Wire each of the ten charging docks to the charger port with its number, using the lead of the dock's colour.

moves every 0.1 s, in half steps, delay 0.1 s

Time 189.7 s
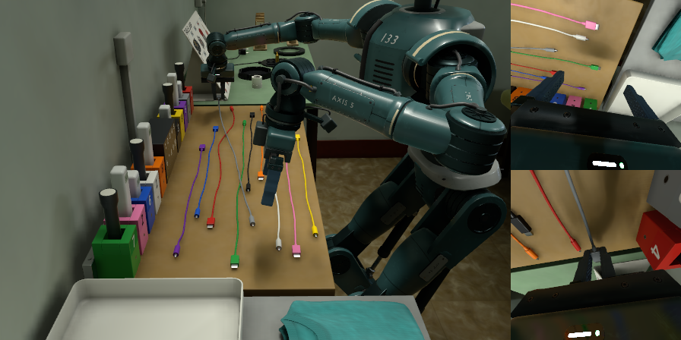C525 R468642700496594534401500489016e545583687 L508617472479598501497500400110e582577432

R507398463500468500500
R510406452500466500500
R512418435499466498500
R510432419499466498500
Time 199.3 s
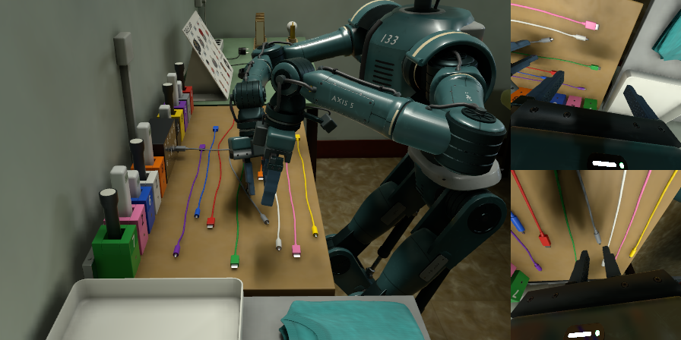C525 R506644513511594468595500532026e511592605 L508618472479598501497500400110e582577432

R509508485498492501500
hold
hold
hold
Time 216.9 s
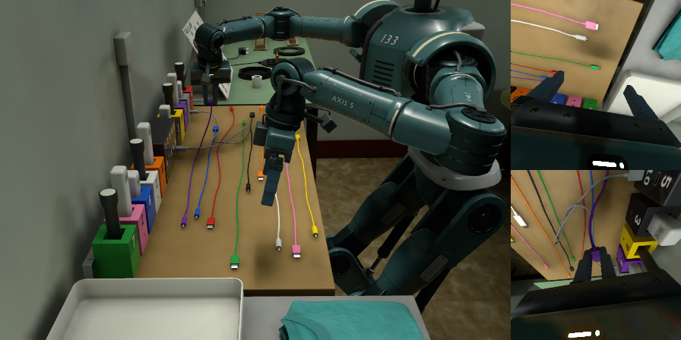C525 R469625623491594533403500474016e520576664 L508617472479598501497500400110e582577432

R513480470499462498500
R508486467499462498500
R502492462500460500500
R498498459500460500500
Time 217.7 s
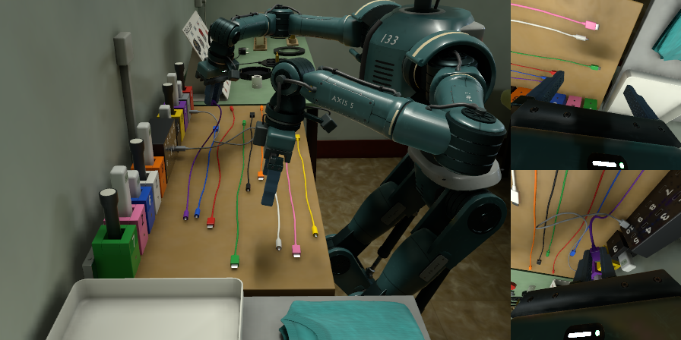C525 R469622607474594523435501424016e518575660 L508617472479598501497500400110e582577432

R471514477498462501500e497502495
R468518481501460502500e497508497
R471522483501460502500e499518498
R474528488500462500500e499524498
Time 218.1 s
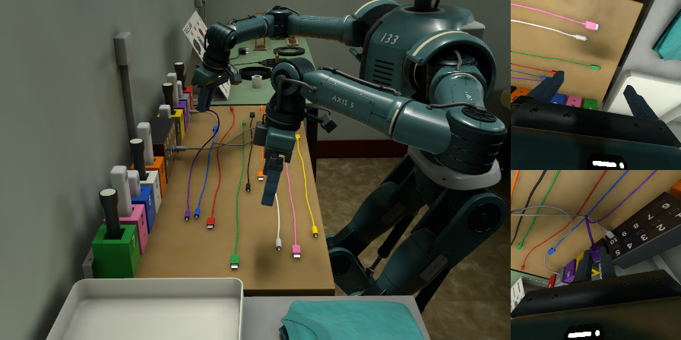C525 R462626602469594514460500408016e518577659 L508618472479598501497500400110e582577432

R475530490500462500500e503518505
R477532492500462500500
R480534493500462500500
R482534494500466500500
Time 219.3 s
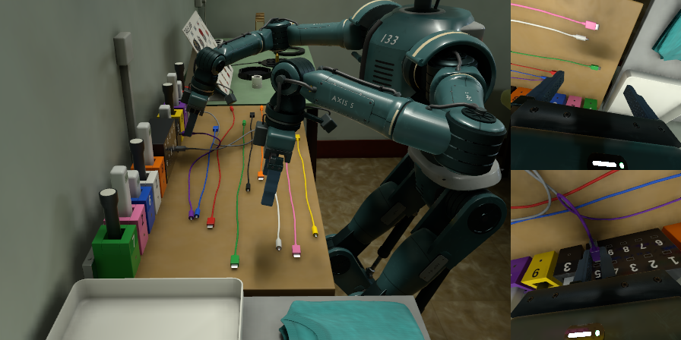C525 R454641600466594500499500400016e518584659 L508618472479598501497500400110e582577432

hold
R496500507
R489502513
R486502510
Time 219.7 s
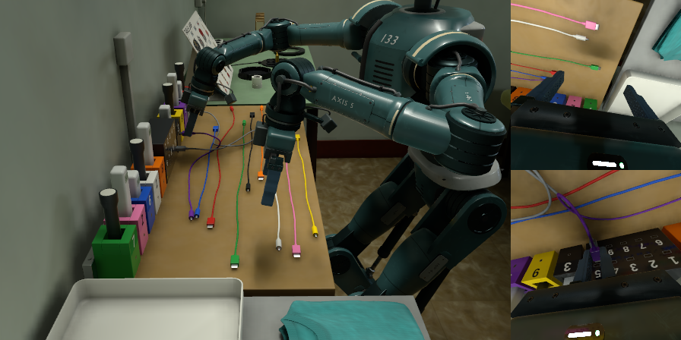C525 R453641601466594500499500400016e518584659 L508618472479598501497500400110e582577432

R486500504
R487500499
R485500500
R484500500
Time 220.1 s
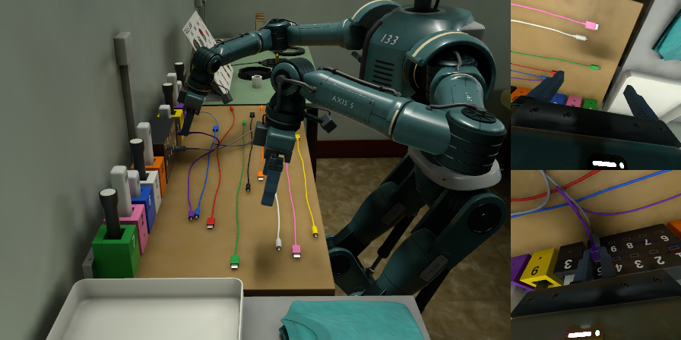C525 R450641602466594500499500400016e518584658 L508618472479598501497500400110e582577432

R484498500
hold
R488500501499500504500
hold
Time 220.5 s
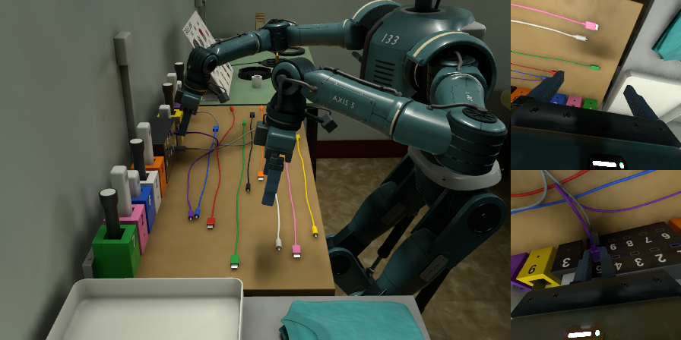C525 R449641602468595500500500400016e517584657 L508617472479598501497500400110e582577432

hold
R480500501
R473500501
R474500503
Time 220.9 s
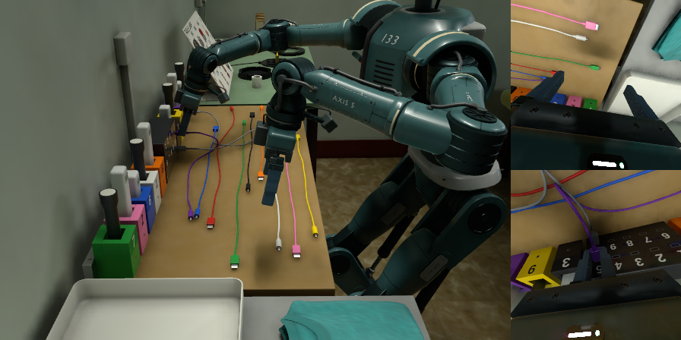C525 R448641601468595500500500400016e517585656 L508617472479598501497500400110e582577432

hold
hold
hold
R490500503
R498500501
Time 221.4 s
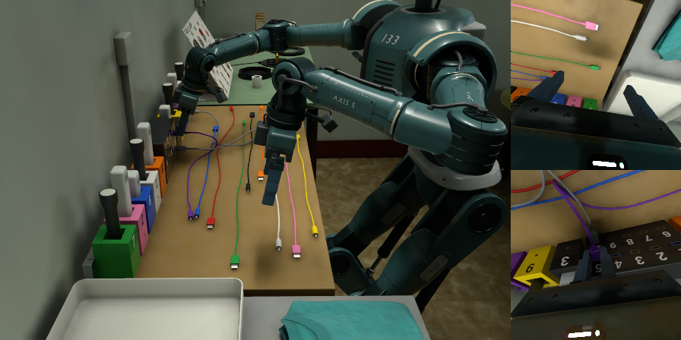C525 R448641602468595500500500400016e517585656 L508617472479598501497500400110e582577432

R502500501
R504498501
hold
R504498501
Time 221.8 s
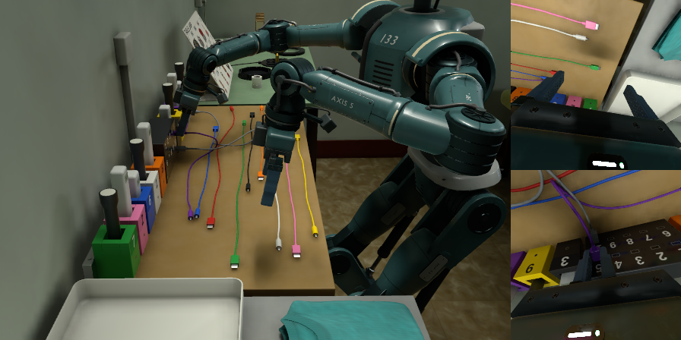C525 R448641602466594500500499400016e517585657 L507618472479598501497500400110e582577432

hold
hold
R504498501502500499510
hold
hold
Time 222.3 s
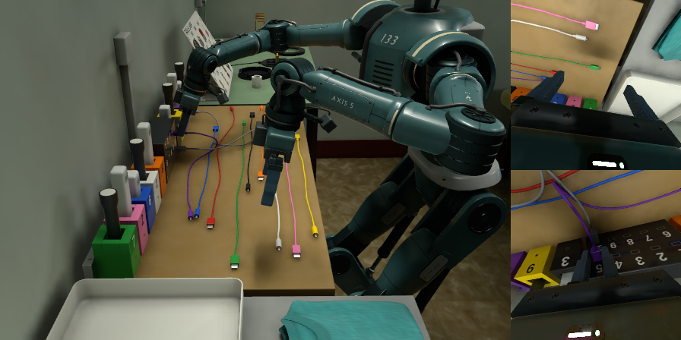C525 R449641602466594500500500400026e517585657 L508617472479598501497500400110e582577432

hold
R508490500
R525468500e506480515
R551452499e514472529
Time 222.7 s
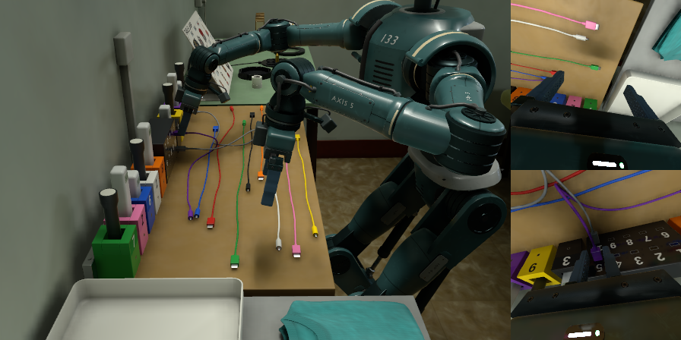C525 R451638602466594500500500400026e518583659 L508618472479598501497500400110e582577432

R579452500
R596462502
R604472502
R603482500
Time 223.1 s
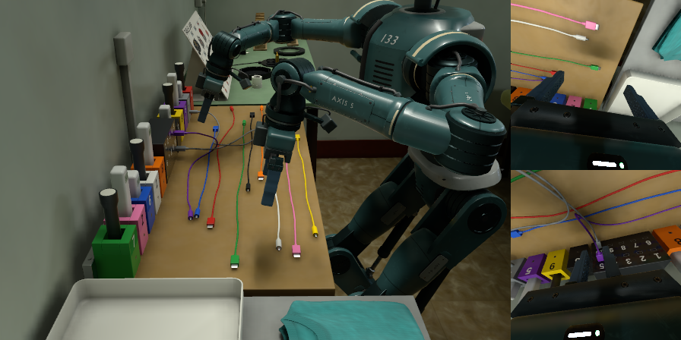C525 R469629602465594500500500400026e523579668 L508618472479598501497500400110e582577432

R597488499
R581494499e518490522
R564498500
R541500499
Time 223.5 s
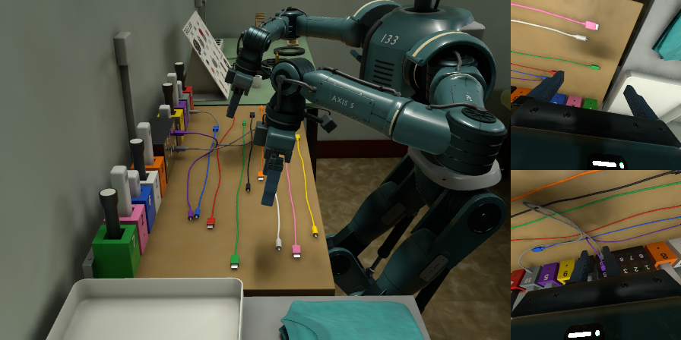C525 R487627602465594500500500400026e528578673 L508618472479598501497500400110e582577432

R518500499
hold
hold
B499500501
B499501510
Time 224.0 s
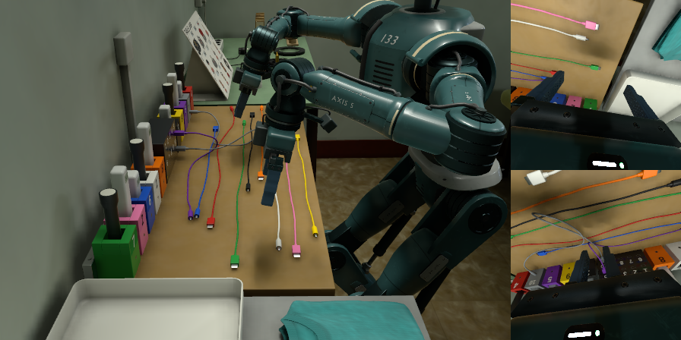C525 R489627602466594500500500400026e528578674 L508618472479598501497500400110e582577432

B500504527
B500506545
B499508557
B499508561
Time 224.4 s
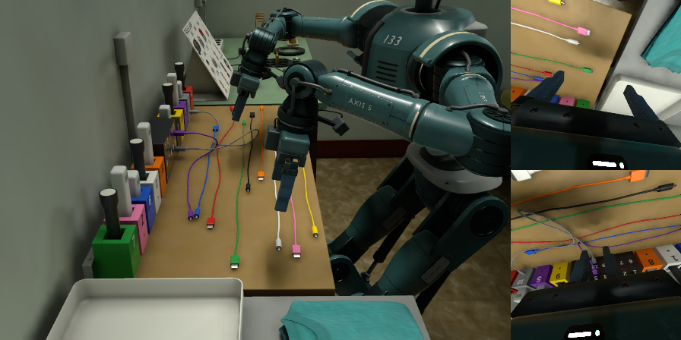C525 R486627589466594497509500400026e517578662 L517618462479598499506500400110e598577428

B499508559
B499506548
B500504532
B500501513
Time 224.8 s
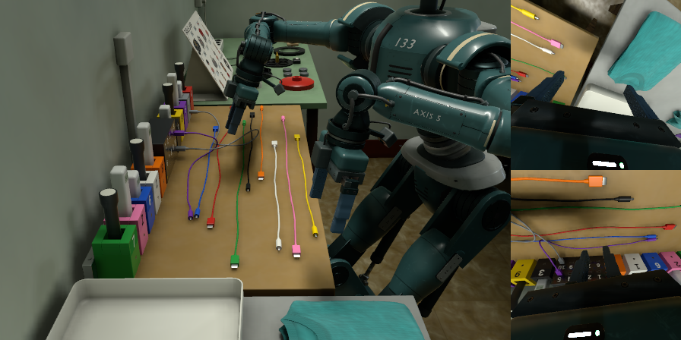C525 R485627567467594492525500403026e505578646 L536618446480598496522500402110e618577426

hold
hold
hold
hold
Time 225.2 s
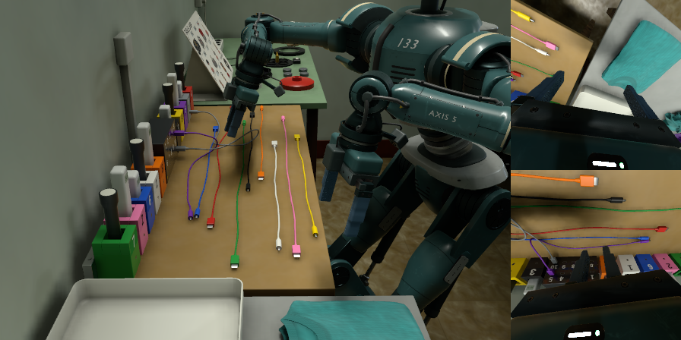C525 R485627566467594491526500403026e505578646 L537618446480598495523500403110e618577426

R492506484500492500500
R483510467500482500500
R478514456500472500500
R478514456500466500500
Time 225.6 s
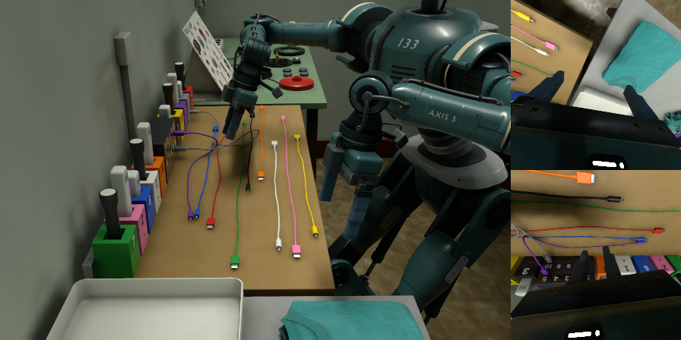C525 R482629560468594488537500407026e503579642 L537618445480598495523500403110e618577426

R481514458500462500500
R481512458500460500500
R481512458500460500500
R480514456501460502500
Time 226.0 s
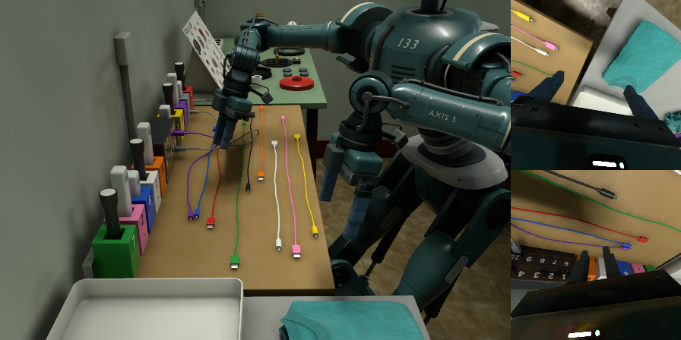C525 R478632551473594479561500421026e501581637 L537618445480598495523500403110e618577426

R481514458501460502500
R482514457500460500500
R481514458498460501500e492504469
R481514459498460501500e492502469
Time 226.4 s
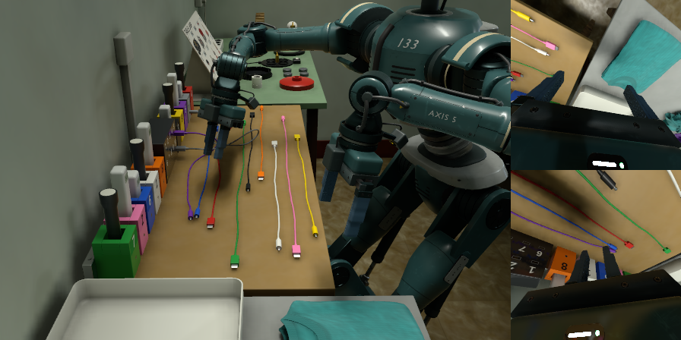C525 R475635543479594473579500439026e499582631 L537617445480598495523500403110e618577426

R481516459500460500500
R483516459500460500500
R483514459501460502500
R482516461501460502500
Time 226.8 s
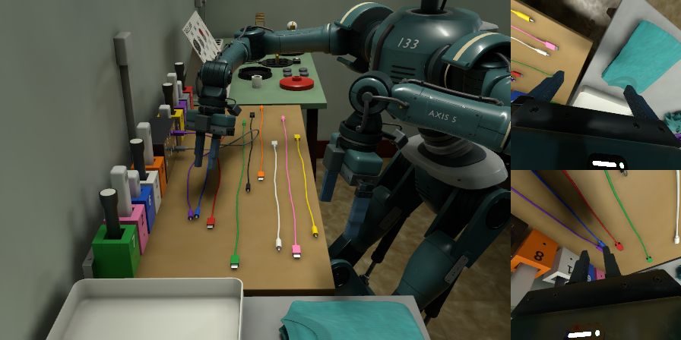C525 R470638533489594468595500468026e497584623 L537618445480598495523500403110e618577426

R481518459500460500500
R483518459500460500500
R483518461500460500500
R484518463501462502500
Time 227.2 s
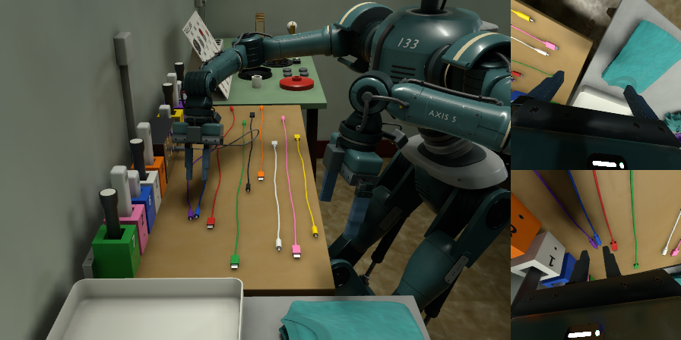C525 R467642525499594466600500497026e497587612 L537618445480598495523500403110e618577426

R483518465499468502500
R486516469498478501500
R491512482500488500500
hold
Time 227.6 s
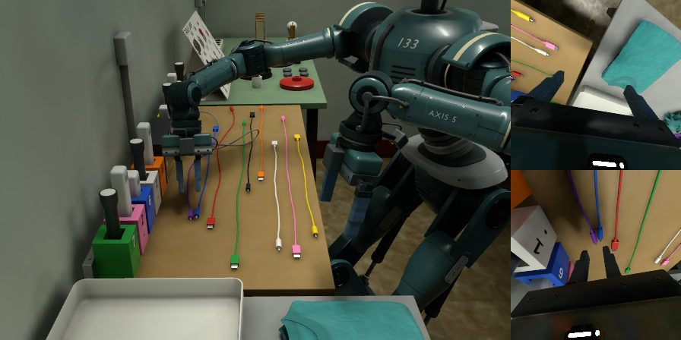C525 R464646519505594466599500514026e497589603 L537618445480598495523500403110e618577426

R500500500
hold
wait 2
R498500501
hold
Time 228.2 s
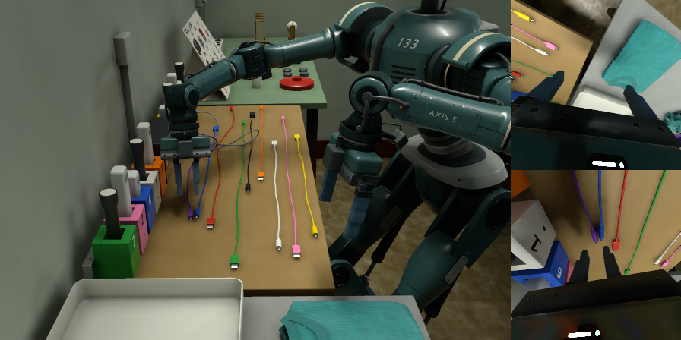C525 R464646519505594466599500515026e497589603 L537618445480598495523500403110e618577426

hold
hold
R503516481500502500492
R504532462
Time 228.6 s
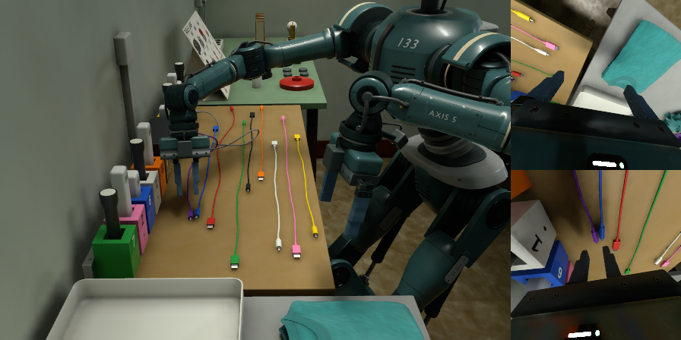C525 R464646518505594466599500514026e498590601 L537617446480598495523500403110e618577426

R508548450500502500500
R505550455500504500500
R504548470e513518463
R501536487e508512481
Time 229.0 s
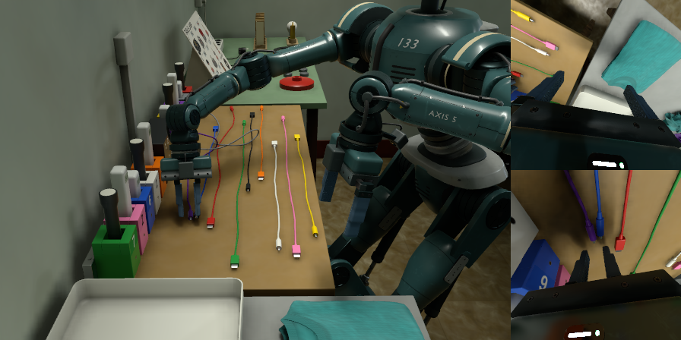C525 R465658508504594466599500512020e500594591 L537618445480598495523500403110e618577426

R500520508e500506508
R498506523
R494500533
R495500535
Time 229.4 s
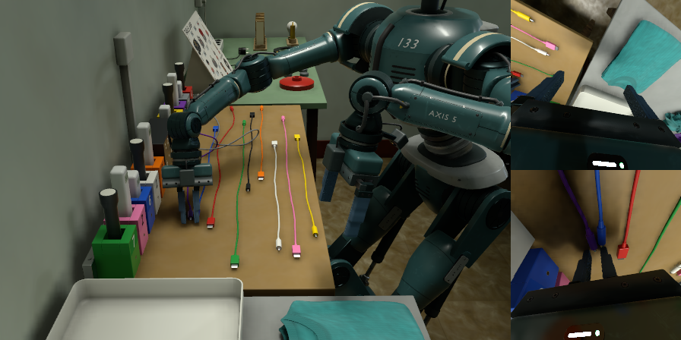C525 R464659512504594466599500512018e500595595 L537617445480598495523500403110e618577426

R497500534
R496500532
R497502519
R500504506
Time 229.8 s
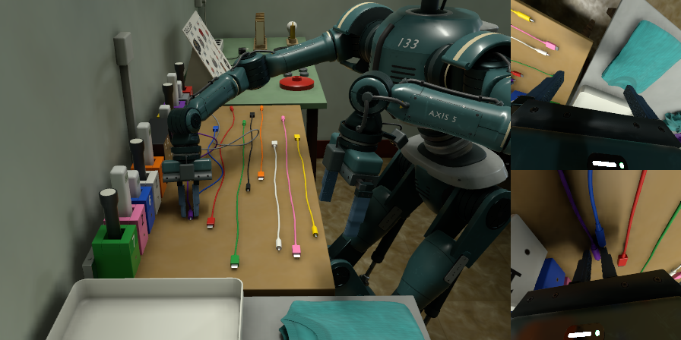C525 R464659518504594466599500512018e499595601 L537617445480598495523500403110e618577426

hold
hold
R500504500500500500482
hold
hold
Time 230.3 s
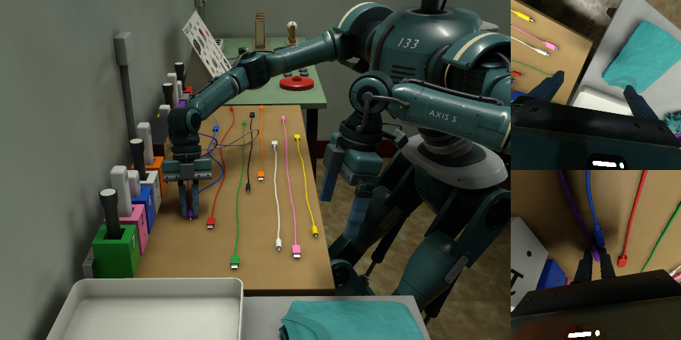C525 R464659518504594466599500512011e499595601 L537617445480598495523500403110e619577426

hold
R500490500
R502466501
R505432505500504500500
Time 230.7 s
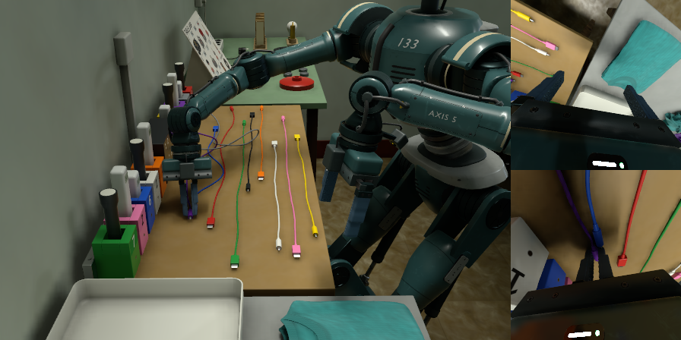C525 R464656518504594466599500512010e498594602 L537618445480598495523500403110e618577426

R507406513500510500500e487450530
R508394523500518500500e489444544
R511394534500526500500e490442550
R515402550499530498500
